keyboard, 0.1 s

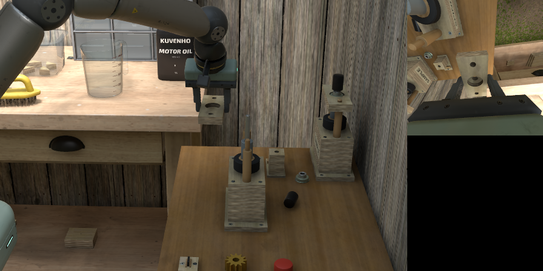R 16 555 1355, 3 94 34, -100 0 9, 54. Camera 748, 0 42 91, 100 1 0

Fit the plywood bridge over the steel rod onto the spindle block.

> d7 r16 s17 x13
